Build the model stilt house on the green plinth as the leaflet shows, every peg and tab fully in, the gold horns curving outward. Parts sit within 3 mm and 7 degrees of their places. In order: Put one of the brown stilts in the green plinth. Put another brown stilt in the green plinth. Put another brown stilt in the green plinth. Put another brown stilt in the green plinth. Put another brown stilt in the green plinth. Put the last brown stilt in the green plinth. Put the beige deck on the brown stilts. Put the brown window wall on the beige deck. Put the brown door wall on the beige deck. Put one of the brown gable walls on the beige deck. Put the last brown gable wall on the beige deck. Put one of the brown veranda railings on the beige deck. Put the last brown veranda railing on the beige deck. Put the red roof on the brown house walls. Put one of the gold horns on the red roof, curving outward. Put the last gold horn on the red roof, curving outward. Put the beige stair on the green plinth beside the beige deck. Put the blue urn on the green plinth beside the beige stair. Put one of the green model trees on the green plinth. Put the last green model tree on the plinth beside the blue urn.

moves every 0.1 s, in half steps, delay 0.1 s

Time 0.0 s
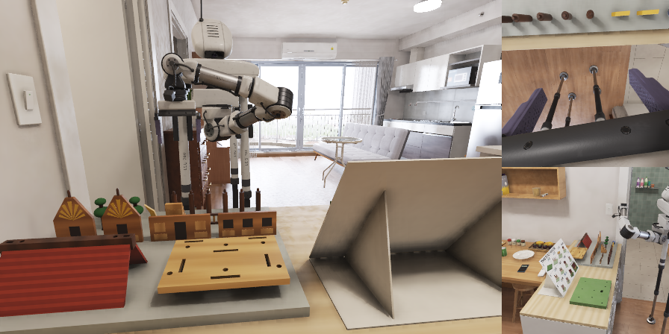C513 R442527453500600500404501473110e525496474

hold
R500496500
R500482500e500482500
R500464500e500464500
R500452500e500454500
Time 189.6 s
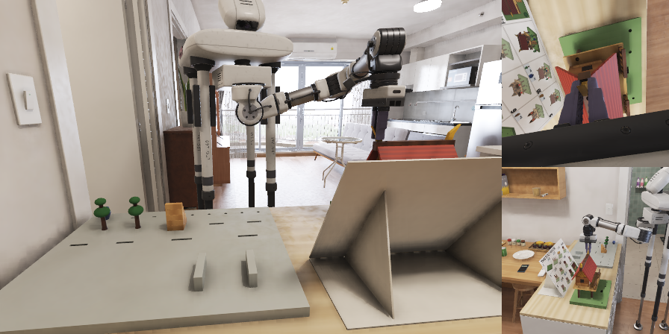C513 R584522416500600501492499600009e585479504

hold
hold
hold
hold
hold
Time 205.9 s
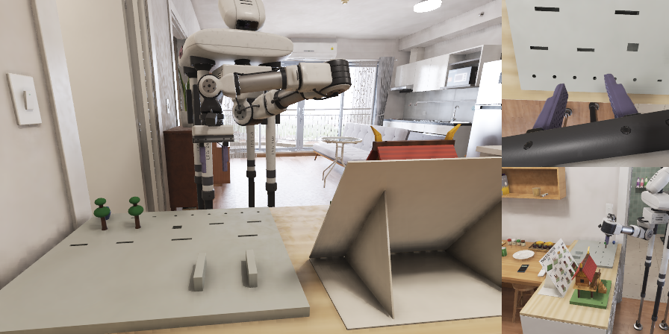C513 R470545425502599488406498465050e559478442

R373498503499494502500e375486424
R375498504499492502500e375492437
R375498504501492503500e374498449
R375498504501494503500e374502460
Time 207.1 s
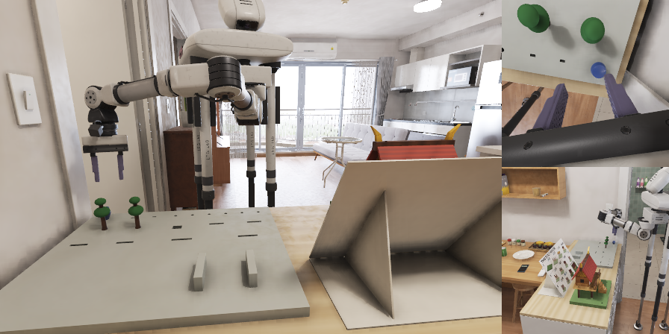C513 R393553428502599489413497451050e480482419

R484578497499500502500e482536498
R497554497
R501526498499500502500
hold
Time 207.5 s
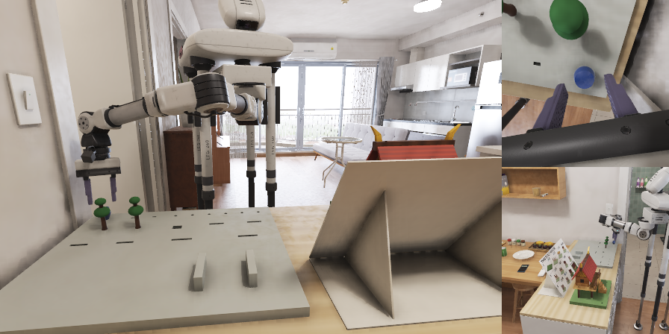C513 R388569427502599489413496451050e474491419

hold
R500500500
R500504500
R503524499
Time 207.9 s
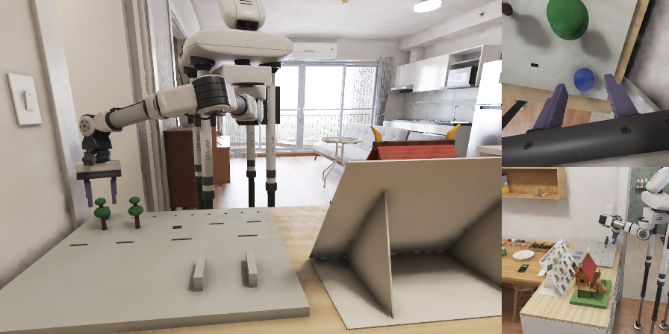C513 R388570427501599489413496451050e474491418

R503542497499498502500
R503544497
R500534500500500500500
R500518500e493500502
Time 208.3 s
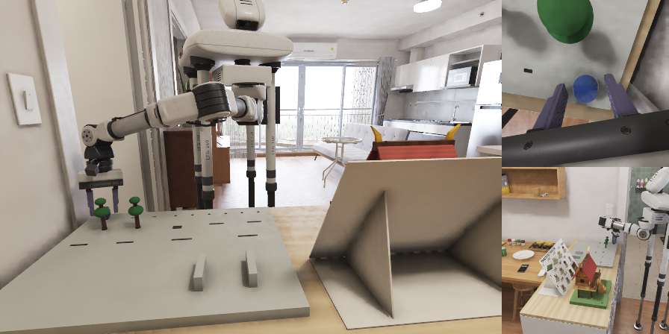C513 R389578427501599488413495450050e474496418

R500506500e497494501
Re500498500
R500498500500500500478
hold
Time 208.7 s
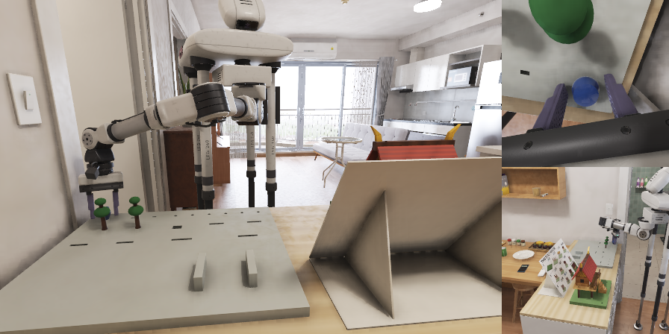C513 R388580427501599488413495450050e473496418

R500500500
hold
hold
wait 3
R500484500
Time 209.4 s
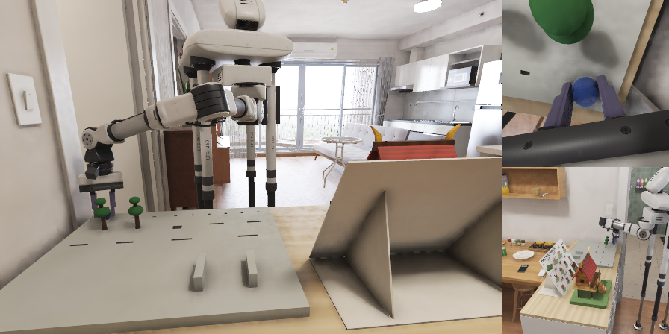C513 R389579427501599488413495450033e473496418

R500464500
R504444499
R513432500e519462500
R528426498e532452500
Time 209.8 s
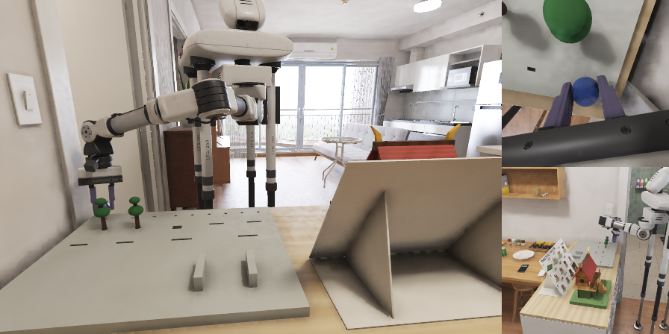C513 R389571427501599488413495450033e476491418

R541428496e547454498
R561444494e564462496
R576460493e577470495
R583476491e583478497
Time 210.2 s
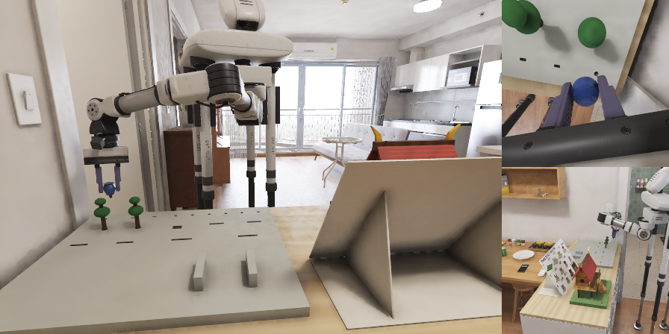C513 R399557426501599488413495450033e489482417

R587488490e586484500
R587494490e587486505
R587494490
R589494491
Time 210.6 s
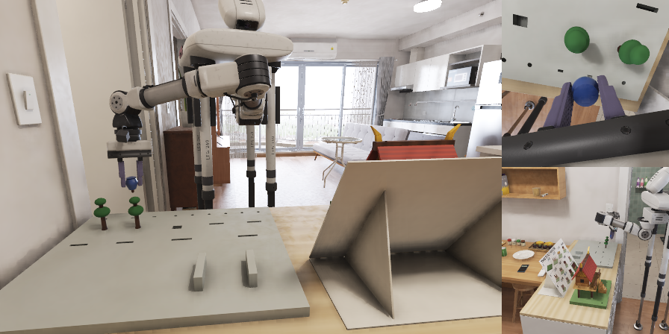C513 R418555424501599488413495450033e508479418

R589494491
R589496491e589488524
R587496492e587486530
R587494492e588490535
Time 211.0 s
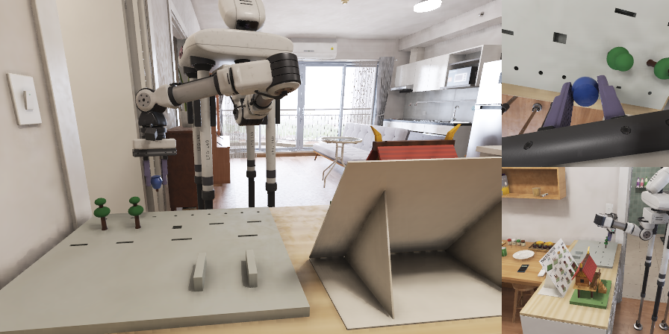C513 R434553422501599488413495450033e522478421

R587494490e588498539
R590494489e586494547
R589496491
R588494493
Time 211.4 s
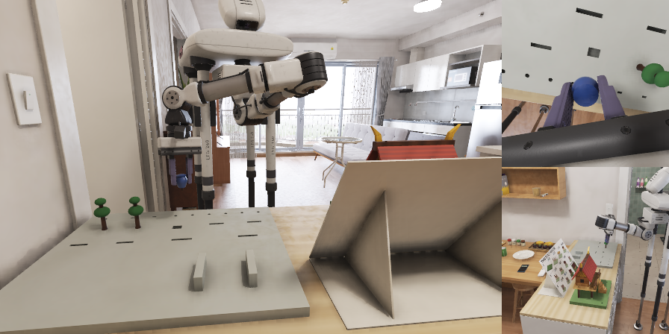C513 R453552420501599489413495450033e541477430

R588496493
R588494493e575500566
R589494497e573496574
R588494501
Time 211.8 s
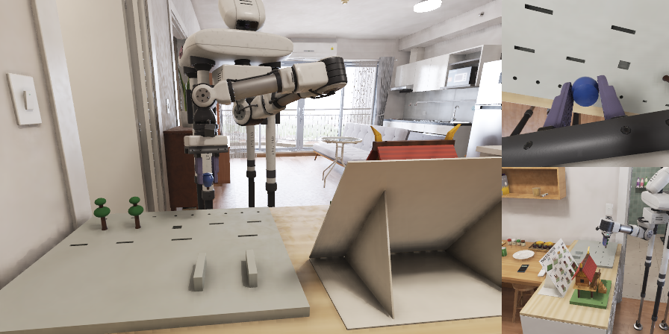C513 R474551418501599489413495450033e563477447

R587494503
R588496507
R589496510e555504591
R588494514e549502596
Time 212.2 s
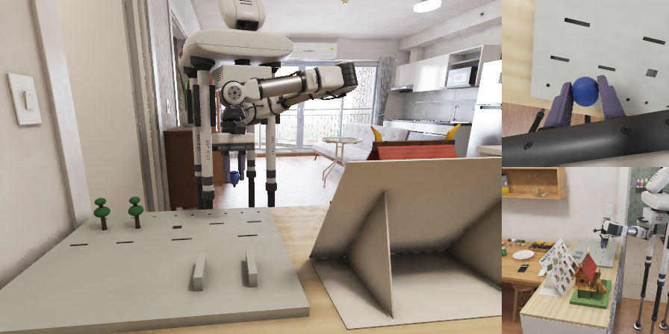C513 R490550419500599489413495450033e573479460

R587492516e541504595
R586494519e536508598
R586496521e531510600
R584496525e524514600
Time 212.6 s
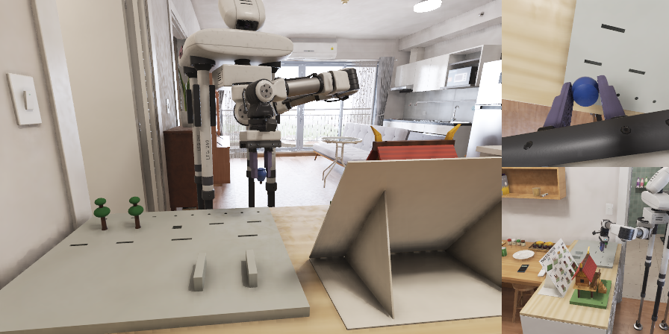C513 R509548423500599489413495450033e582480481

R584494527e518514600
R583494529e510512598
R583494529e505512596
R583494529e500514592
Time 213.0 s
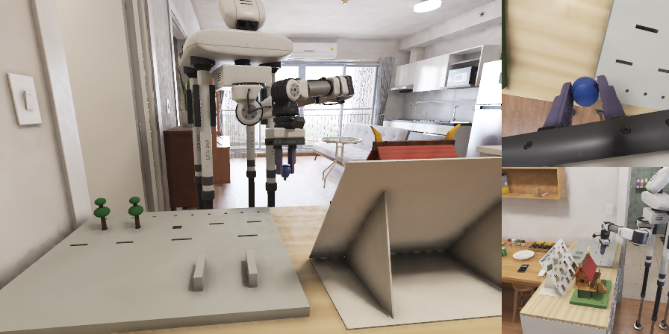C513 R529547429500599489413495450033e587484508

R585494529e493512586
R585494529e490512583
R583494529e487512574
R583496529e485512567
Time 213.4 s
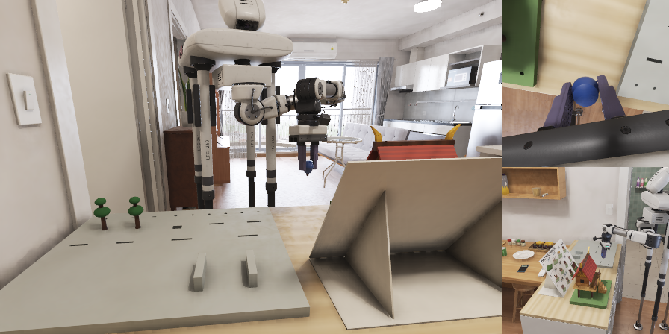C513 R545546434500599489413494450033e585486522

R583494529e484510562
R583496529e484512556
R583498529e485512548
R583504529e486516544
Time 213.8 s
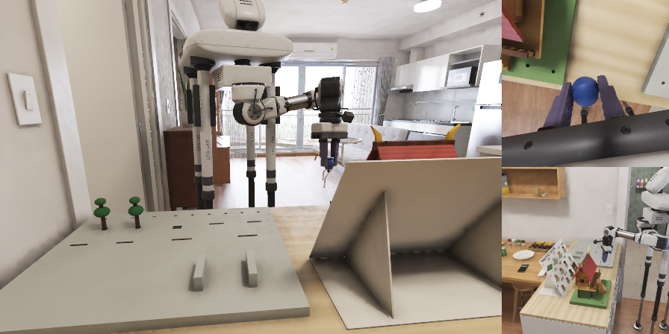C513 R562545440500599489413494450033e582489535

R583512529e486514536
R577528527
R572542525
R560558522
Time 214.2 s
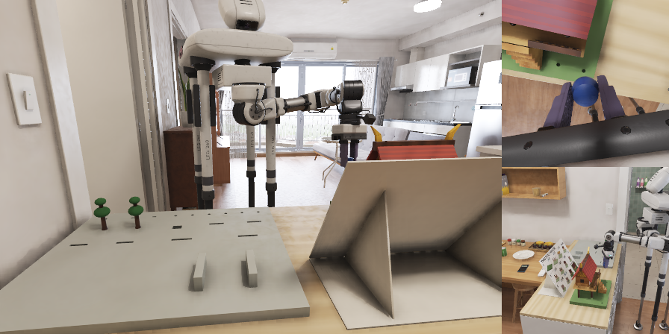C513 R581549447500599489413494451033e579494544

R548568515e497532510
R534578511
R523580507
R511566504
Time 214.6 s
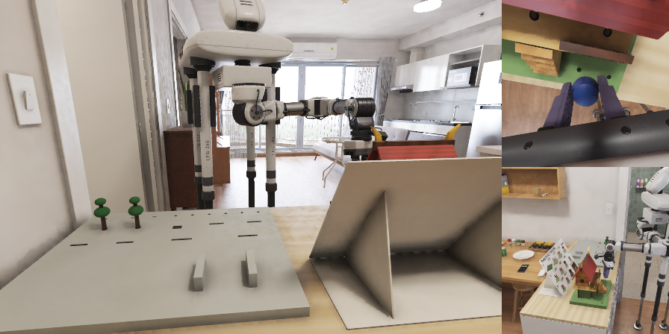C513 R590562450500599489413494451033e579500546

R504548501
R500526500
hold
R500500500
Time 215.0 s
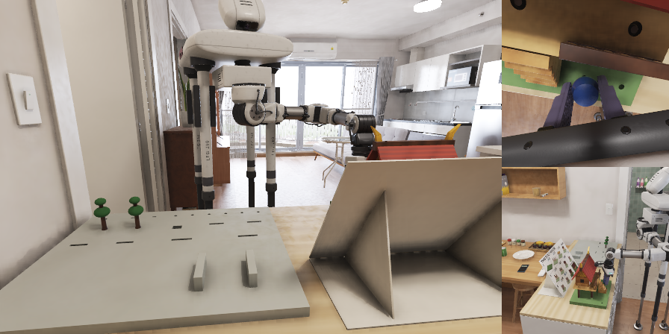C513 R592573450500599489413495450033e579507546

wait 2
R500504500
R502508501501500498500
R500510500
R500510500
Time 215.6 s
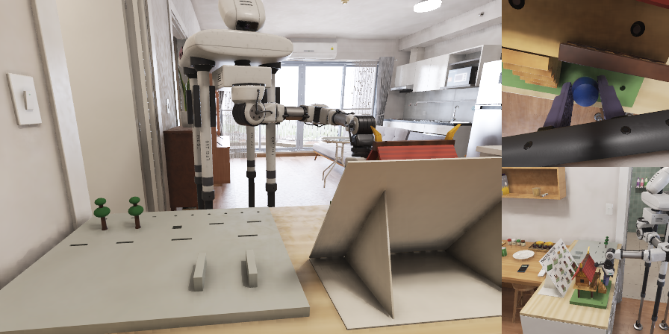C513 R592574450501599489413495450033e579507546

R500510500e501498498
R500510500
R500512500
R500514500
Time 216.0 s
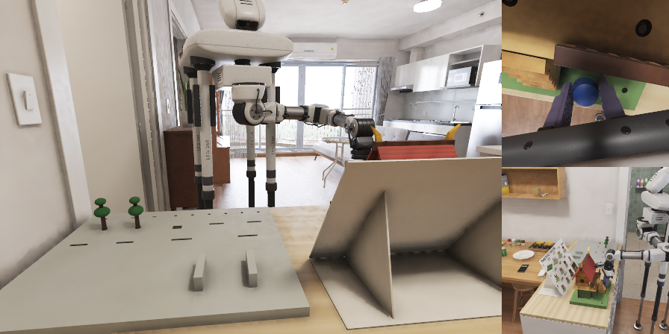C513 R592576450501599489413496450033e579507546

R500512500
R500510500
hold
hold
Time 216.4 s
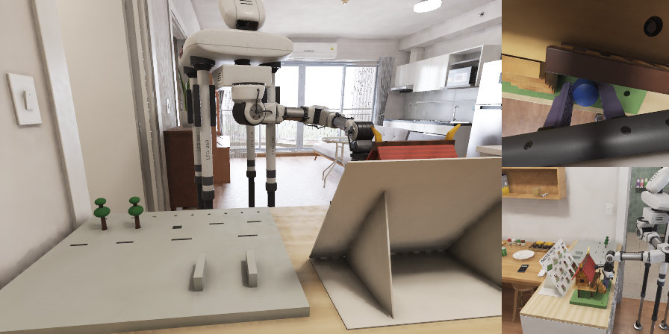C513 R592578450501599489413495450033e579509546

R500502500500500500515
R500502500500500500513
hold
hold
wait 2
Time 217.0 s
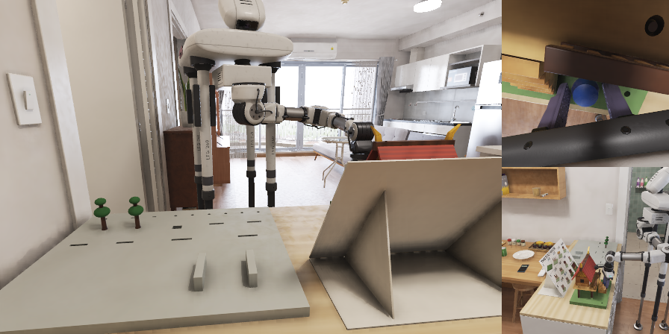C513 R592579450501599489413495450048e579509546

hold
hold
R500476500
R496448499
R477428493502502501500
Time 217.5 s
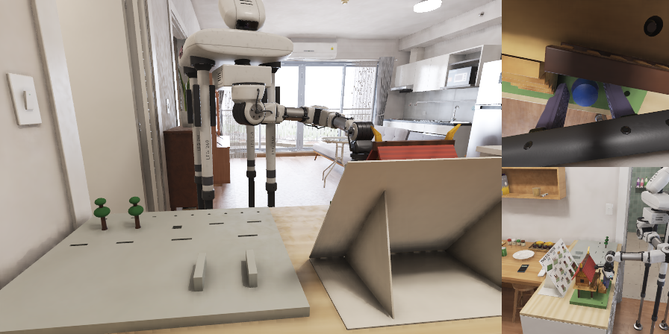C513 R592577450501599489413495450046e579508546

R450424486502504501500e505454491
R415446477502506501500e509462478
R388474468502508501500e516478463
R375492464502510501500e522492446
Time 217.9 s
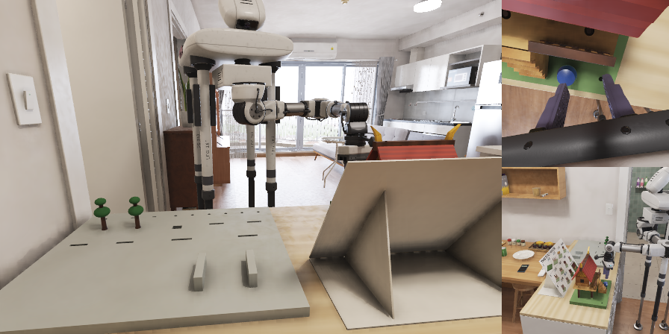C513 R578563447501599490412496453046e581500542

R373492463502510501511e525488435
R373496465504510501500e528490421
R373494465502508501500
R373496465502508501500
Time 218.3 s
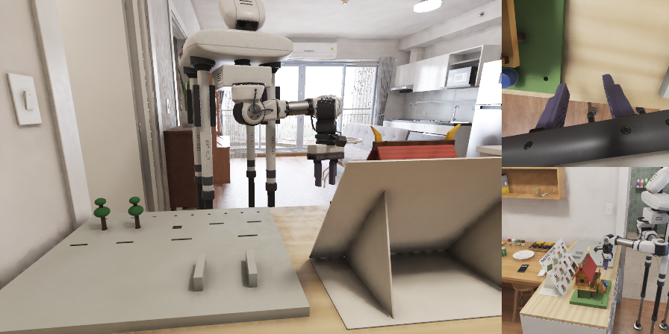C513 R552561439501600492409497459046e586497525

R373494465502510501500
R373492463502510501500e506490357
R375494464502510501500e495484351
R374494466504510501500
